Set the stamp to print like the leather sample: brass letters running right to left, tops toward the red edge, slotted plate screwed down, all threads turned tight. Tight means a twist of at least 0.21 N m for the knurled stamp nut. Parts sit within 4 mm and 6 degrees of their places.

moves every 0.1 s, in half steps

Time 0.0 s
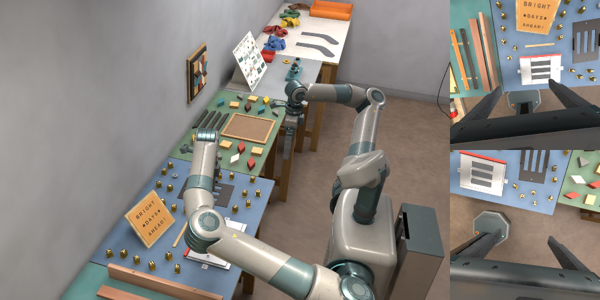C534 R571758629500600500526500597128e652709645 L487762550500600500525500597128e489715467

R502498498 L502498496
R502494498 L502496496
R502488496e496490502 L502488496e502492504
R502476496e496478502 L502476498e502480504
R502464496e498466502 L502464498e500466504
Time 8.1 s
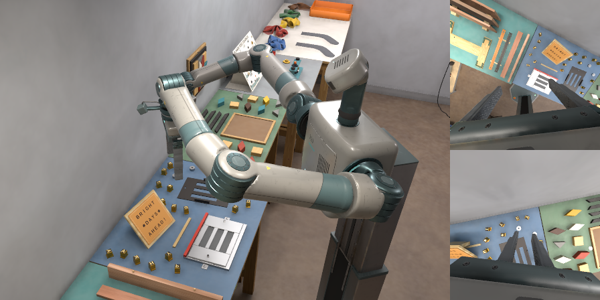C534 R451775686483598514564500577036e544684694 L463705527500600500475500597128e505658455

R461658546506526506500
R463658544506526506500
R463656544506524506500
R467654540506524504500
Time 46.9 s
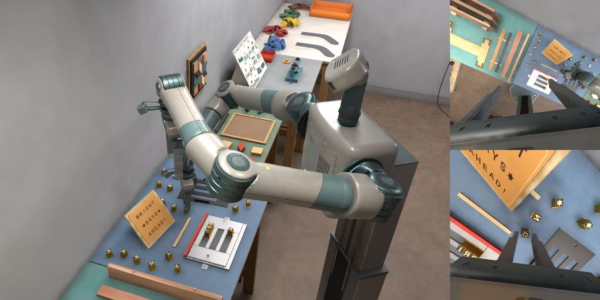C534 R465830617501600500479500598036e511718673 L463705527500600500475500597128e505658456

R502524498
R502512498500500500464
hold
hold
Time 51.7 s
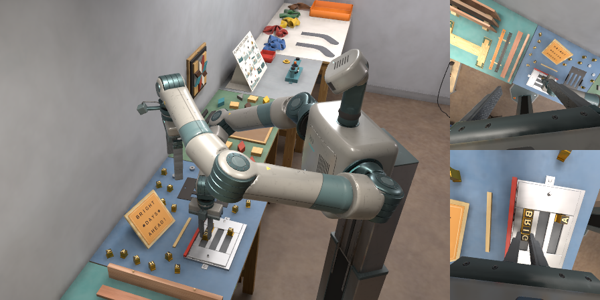C534 R487831573500600500595500468022e504742654 L463705527500600500475500597128e505658456

R502498498
hold
R502486498
R502470498
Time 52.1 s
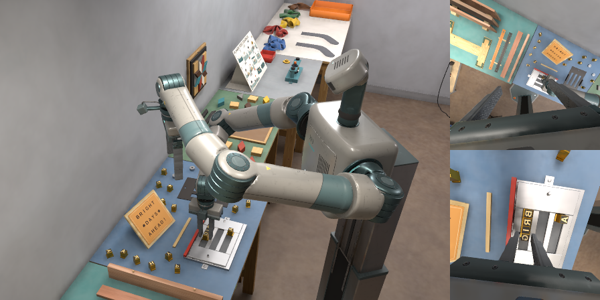C534 R487830573500600500594500467032e504742654 L463705527500600500475500597128e505658456

R500458498502498500500
R500456498502494500500
R493464492500484500500
R481474485500470500500
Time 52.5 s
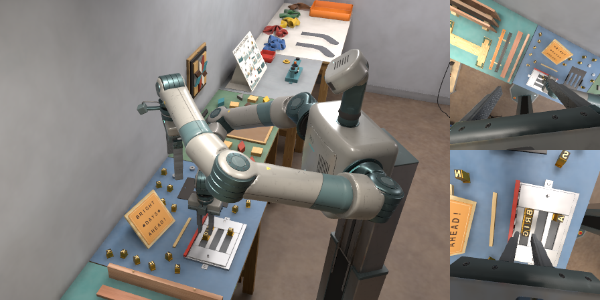C534 R486823573500600500596500472032e503739654 L463705527500600500475500597128e505658456

R466482474500450500504
R450488463500430500500
R441490454500414500500
R433494450500404500500
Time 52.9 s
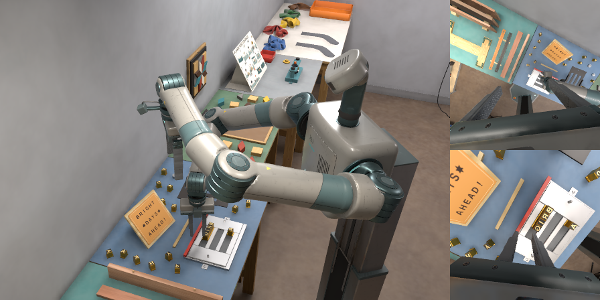C534 R477822567501600500599499513036e497737648 L463705527500600500475500597128e505658456

R431494448500398500500
R429496447500396502500
R429498447500396502500e450474435
R429500447500396502500
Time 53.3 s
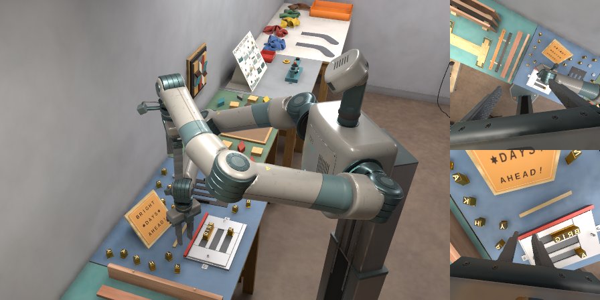C534 R466822559500600500579500562036e488734638 L463705527500600500475500597128e505658456

R429502447500396500500
R429504447500396500500
R429506447500396500500
R429508447498396502500
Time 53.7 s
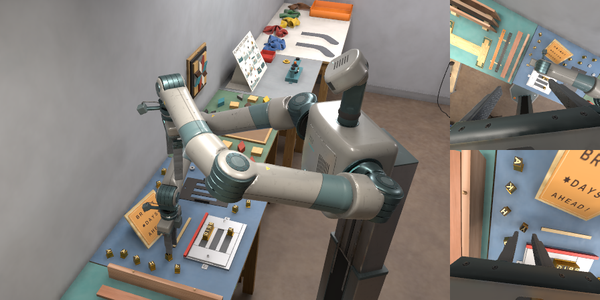C534 R452823549501600500521499598036e481730626 L463705527500600500475500597128e505658456

R429510447498398502500
R433512450500400502500
R439510454500410502500
R450510463500424502500
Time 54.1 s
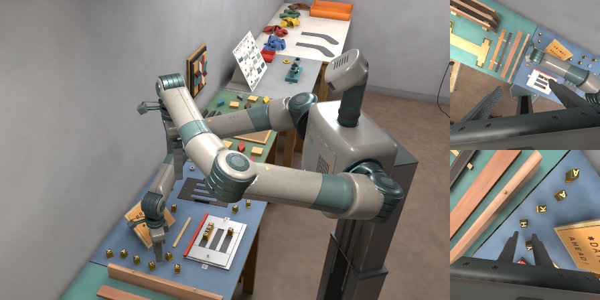C534 R441825540501600500465500594036e477728613 L463705527500600500475500597128e505658456

R466506474500446502500
R479502485500466502500
R491500491
hold
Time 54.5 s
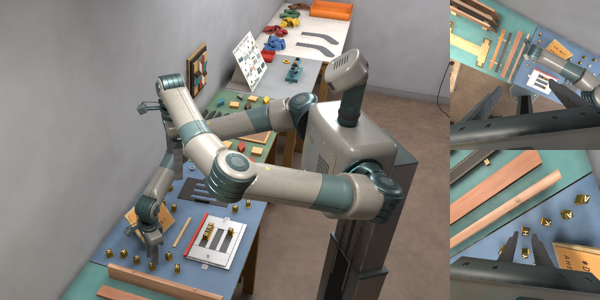C534 R437826538501600500447500585036e476728607 L463705527500600500475500597128e505658456

hold
hold
R502512500500498500500
R500526500
R500538500
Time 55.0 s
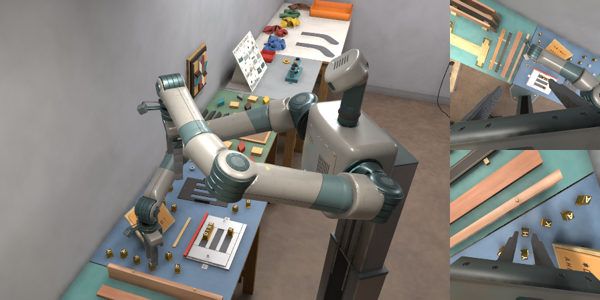C534 R436828538500600500446500584036e476729606 L463705527500600500475500597128e505658456

R502538498
R502526498
R504512498500500502464
hold
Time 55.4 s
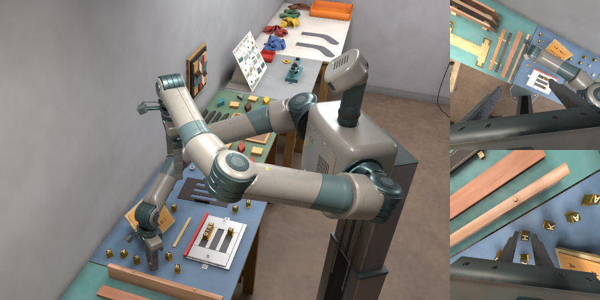C534 R436834537501600500446500584029e477732604 L463705527500600500475500597128e505658456

hold
hold
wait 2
R502494500
R502476500
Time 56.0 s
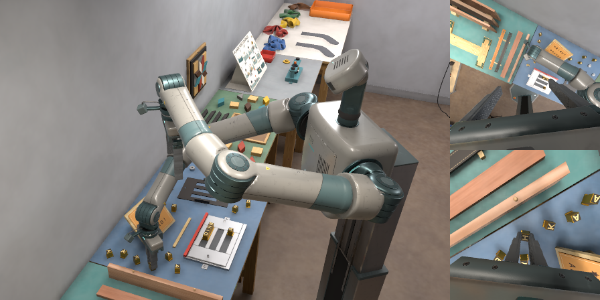C534 R436834538500600500446500584019e477732605 L463705527500600500475500597128e505658456

R502456498
R504438498500504500500
R510434501500508500500
R517442509500522498500
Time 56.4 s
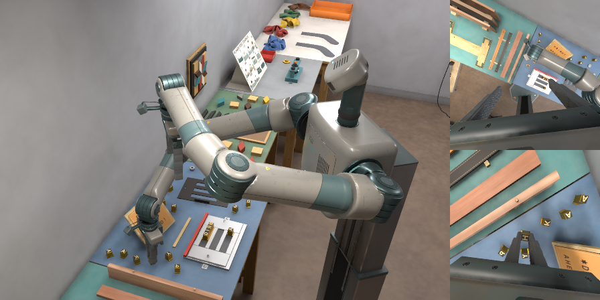C534 R437824538500600500449500586019e476728607 L463705527500600500475500597128e505658456

R529454516500538498500
R546470525500562498500
R558478532500580500500
R568486538500592500500
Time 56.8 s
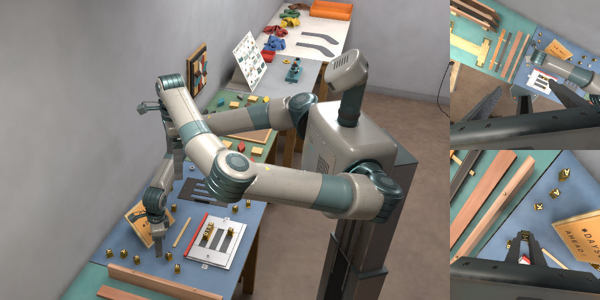C534 R444819542500600500483500599019e477725615 L463705527500600500475500597128e505658456

R572490541500600500500
R573494543500604498500
R574494541500604498500
R575498543500604498500
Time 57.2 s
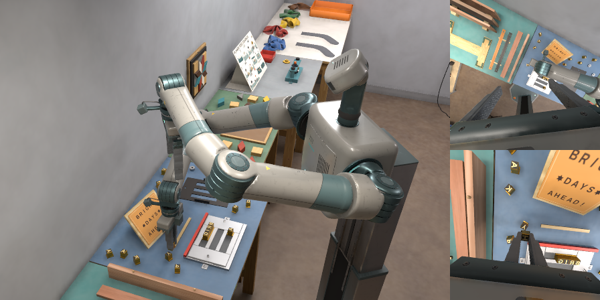C534 R454819549500600500535500594019e481728627 L463705527500600500475500597128e505658456

R574498541500604500500
R575500543500604500500
R574502541500604500500
R573504543500604498500
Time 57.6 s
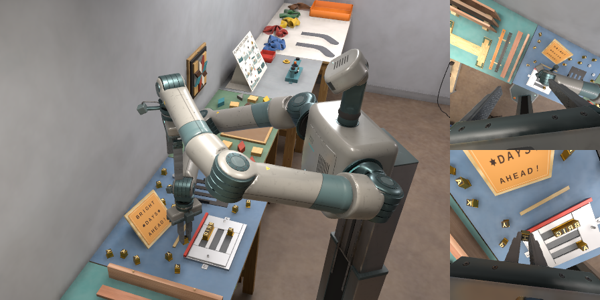C534 R468819557500600500587501550019e487732637 L463705527500600500475500597128e505658456

R574506541500604498500
R572506541502602498500
R568508538502596500500
R558506532500582500500
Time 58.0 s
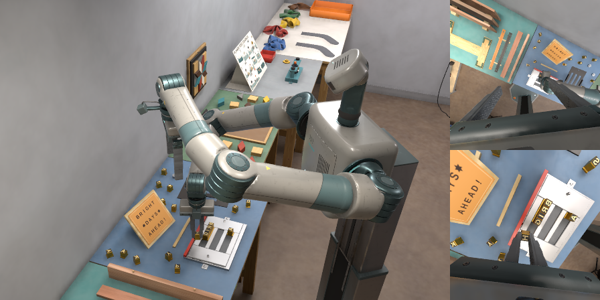C534 R480820565500600500600500493019e495737645 L463705527500600500475500597128e505658456

R546506527500566500500
R531502516500544500500
R519502509500524500500
R510498501500510500500
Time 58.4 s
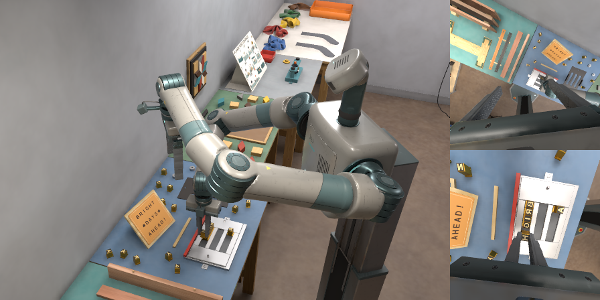C534 R484821568500600500595500469019e500740650 L463705527500600500475500597128e505658456

R504498500
hold
hold
hold
R502508500e496498496
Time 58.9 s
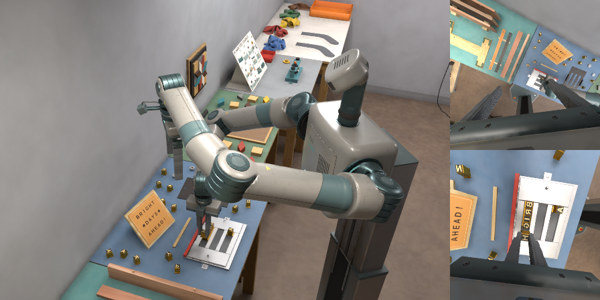C534 R485821568500600500595500467019e500740650 L463705527500600500475500597128e505658456

R502520500
R504532502
R506538502
R504536502
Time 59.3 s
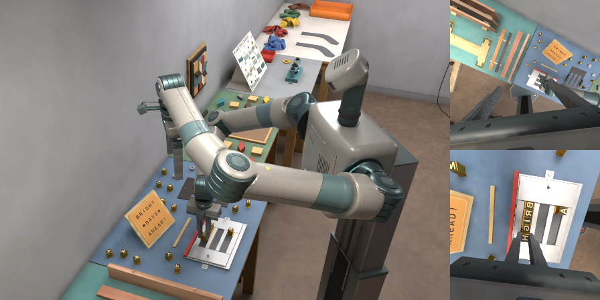C534 R485827569500600500595500467019e501741650 L463705527500600500475500597128e505658456

R504528502
R504518500
R502510500
R502504498
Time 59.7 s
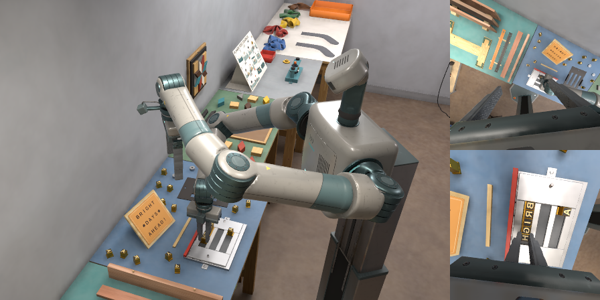C534 R485831569500600500595500468019e502743650 L463705527500600500475500597128e505658456

hold
R502500498
hold
hold
R502500498500500500513
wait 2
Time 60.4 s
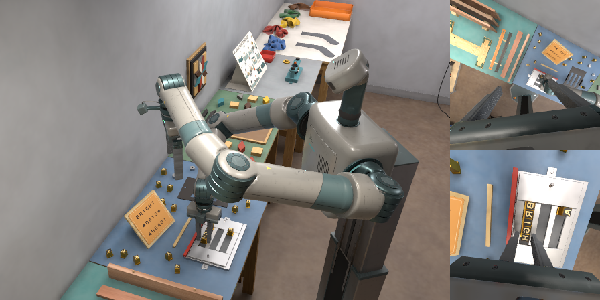C534 R485831569500600500595500467032e502743649 L463705527500600500475500597128e505658456

hold
R504488500
R504470500
R500456502
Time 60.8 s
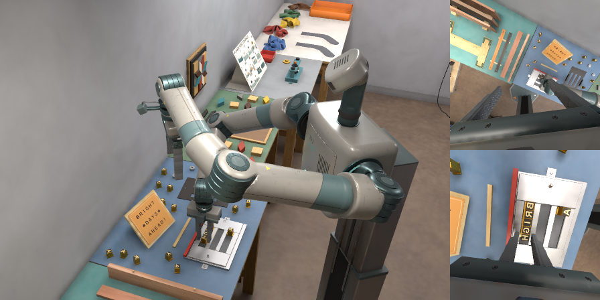C534 R485830569500600500595500468032e502742650 L463705527500600500475500597128e505658456

R498454506502498500500
R489462521504494498500
R477474545506490498500
R459482578508484497504
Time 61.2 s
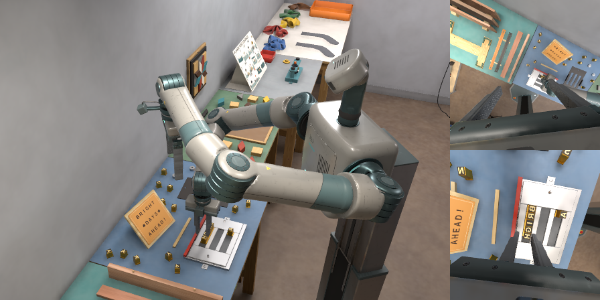C534 R483823572500600501595500470032e501738652 L463705527500600500475500597128e505658456

R445488613512476497500
R433490640516470497500
R428492656518466497500
R426496662518464497500e519444549
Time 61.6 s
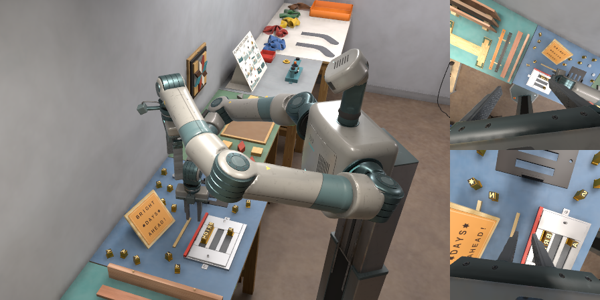C534 R472822594502600510599500486036e504729661 L463705527500600500475500597128e505658456

R421498665518464499500e519448543
R419500665520464501500
R417502663520464501500
R414504661520464503500
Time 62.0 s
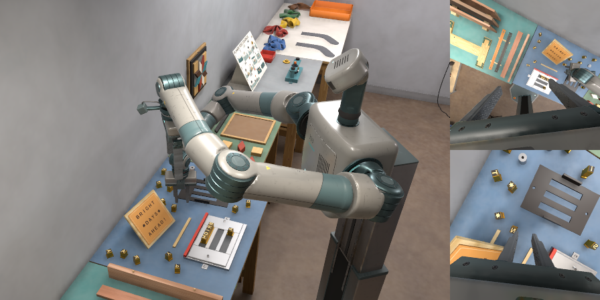C534 R458822622499598520600500507036e507721669 L463705527500600500475500597128e505658455

R408508658520464503500
R402510652520464505500
R399512642518464505500
R404512622516468507500
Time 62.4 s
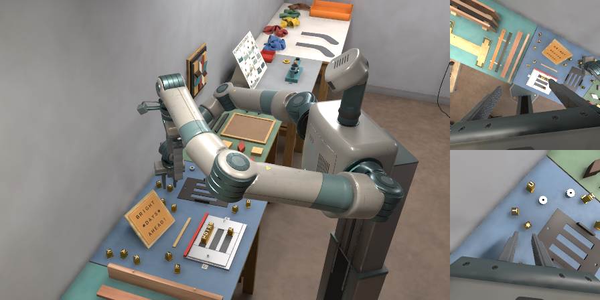C534 R441824648492595529596499528036e508719670 L463705527500600500475500597128e505658455

R416510597514474507500
R438508566510482505500
R462504538508488505500
R481500517
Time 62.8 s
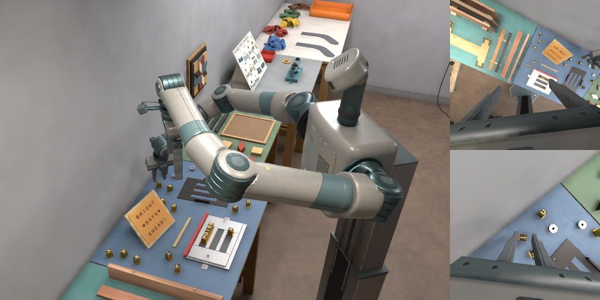C534 R428826662486593534592499539036e506721668 L463705527500600500475500597128e505658455

hold
hold
hold
hold
R502514496
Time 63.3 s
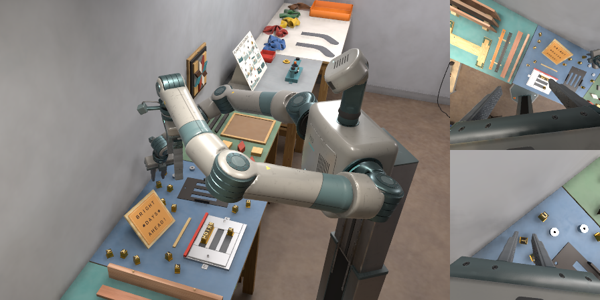C534 R427826663485593534591500540036e506721668 L463705527500600500475500597128e505658455

R502528496
R502540498
R502538498500498500500
R502524498
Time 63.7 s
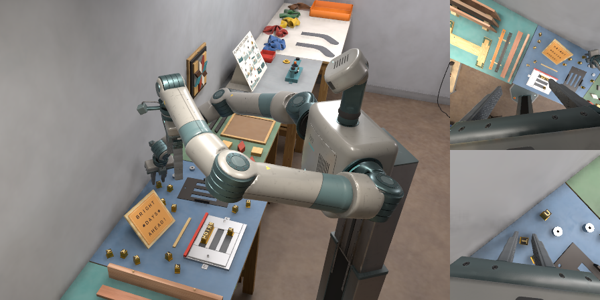C534 R427832663485593534591500541036e505724665 L463705527500600500475500597128e505658455

R502510498500500500464
hold
hold
hold
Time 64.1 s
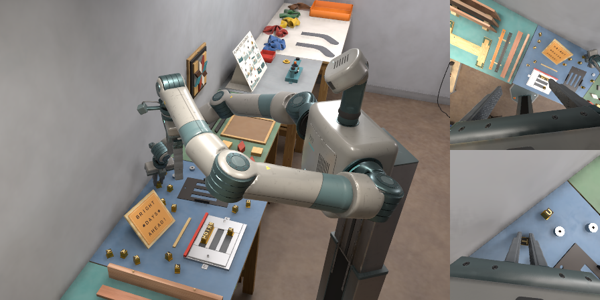C534 R427834663485593534591500541019e505725665 L463705527500600500475500597128e505658455

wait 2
R504494498
R504476498
R504456498
R504436494500496500500
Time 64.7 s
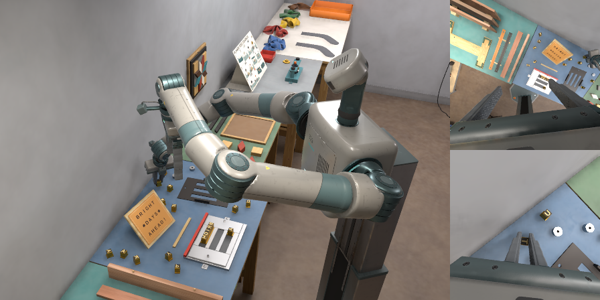C534 R427830663485593534591500541019e505723666 L463705527500600500475500597128e505658455

R509432487500492500500
R518440467500478500500
R530454444500462500500e518468527
R546468413500440500500
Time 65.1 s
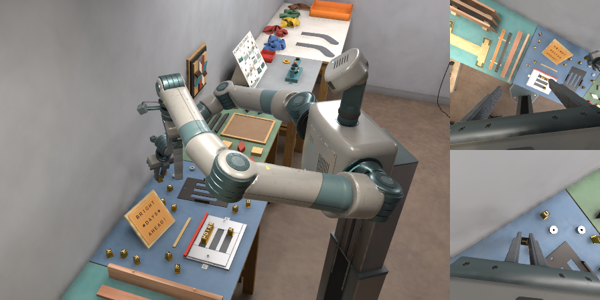C534 R430821657480593532584500554019e509718671 L463705527500600500475500597128e505658455

R561478388500424500500
R577486369500410500500
R585490361498404500500
R589494355498400498500
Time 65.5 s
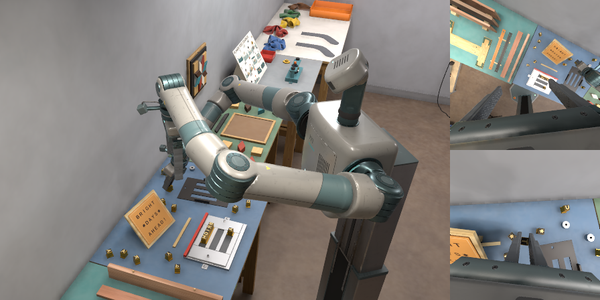C534 R442819635466592518546500589019e515714677 L463705527500600500475500597128e505658455

R592496354498400498500
R592496352500400498500
R592500352500400500500e496502498
R590500349498398500500
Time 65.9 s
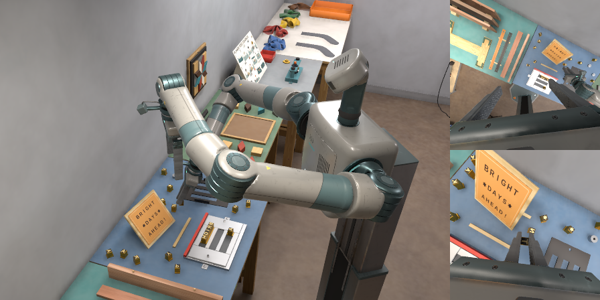C534 R458819611463593496488499599019e517714679 L463705527500600500475500597128e505658455

R590502349498398500500
R586502347498398500500
R584504347500400500500
R576506349500404500500e434520442
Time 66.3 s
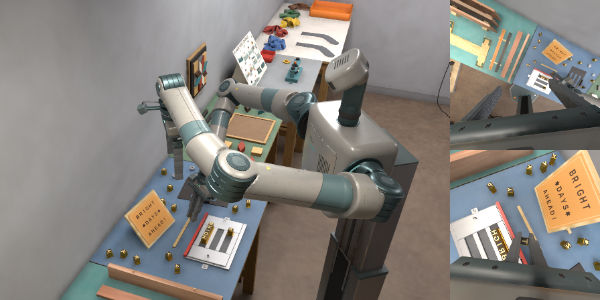C534 R471819588470593477439500580019e512716675 L463705527500600500475500597128e505658456

R567506354500408500500
R554506375500422500500
R542504401500438498500
R526502436500460498500
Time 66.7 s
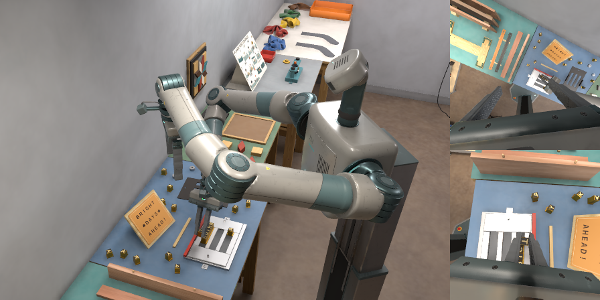C534 R481821564486593466408500539019e501719663 L463705527500600500475500597128e505658456

R514500463500476500500
R509500485
hold
hold
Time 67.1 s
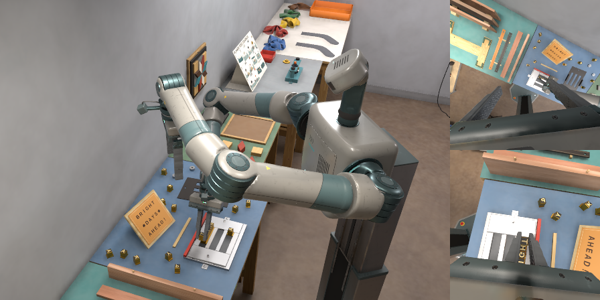C534 R482822562488593465405500532019e498720660 L463705527500600500475500597128e505658456

R502496498
hold
hold
hold
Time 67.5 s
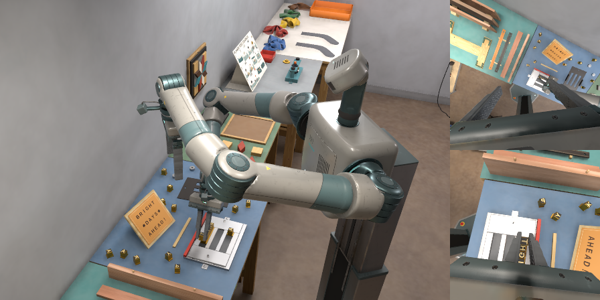C534 R482821561488593465405500532019e498720660 L463705527500600500475500597128e505658456

R502508498
R502520496
R504534498
R504540500
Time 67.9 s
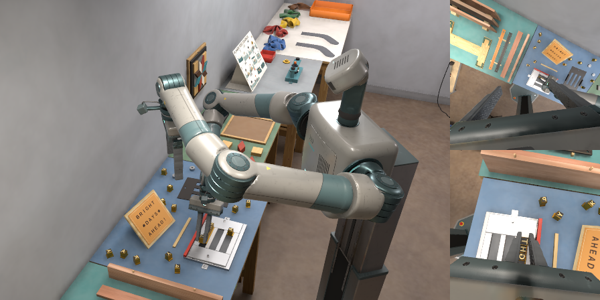C534 R482825561488593465405500532019e498721659 L463705527500600500475500597128e505658456

R504536502
R504528502
R504518500
R504510500
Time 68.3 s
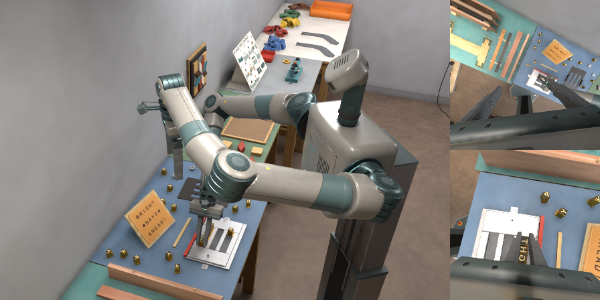C534 R482831562488593465405500532019e498725658 L463705527500600500475500597128e505658456

hold
hold
hold
R502498498500500500513
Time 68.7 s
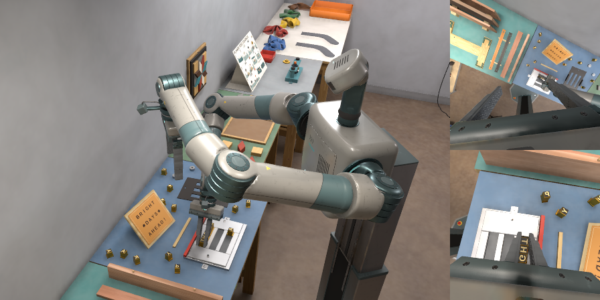C534 R483831562488593465405500532024e498725658 L463705527500600500475500597128e505658456

hold
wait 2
R502496500
R502480500
R502462500
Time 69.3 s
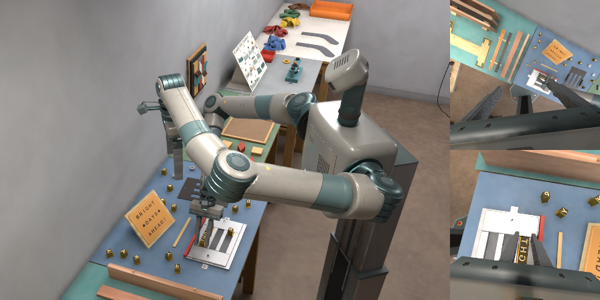C534 R482830562488593465405500532032e498725658 L463705527500600500475500597128e505658456

R502454502500502500500
R497458510502506500500
R486468533504518498500
R476478559506532496504
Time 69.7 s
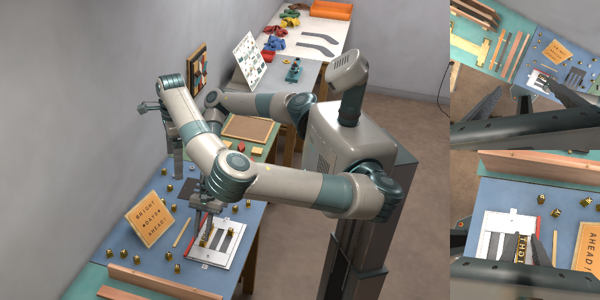C534 R481823564487593466407500536032e499721661 L463705527500600500475500597128e505658456

R460486592508552495500
R448492621512566493500e537472546
R439494642513578489500e539468547
R436496652513584487500e535464542
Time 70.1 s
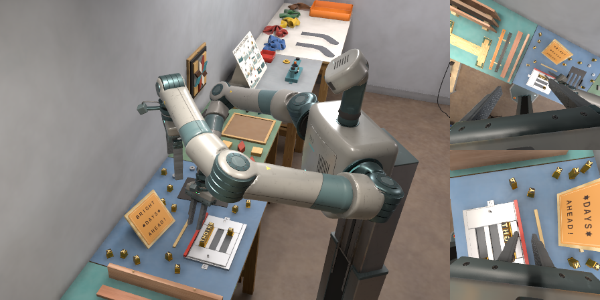C534 R473822582481596477425501566036e505716669 L463705527500600500475500597128e505658456

R436496654513586487500
R436500656511586485500
R438502654509586483500
R438504654507586482500
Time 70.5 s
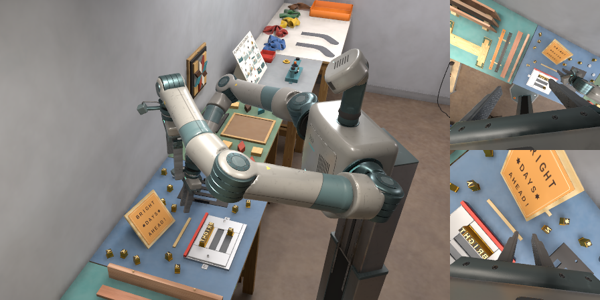C534 R461822609483598493467501594036e511711675 L463705527500600500475500597128e505658456

R440506652505586482500
R442508653503586482500
R445512647499584484500
R445512637497578486500
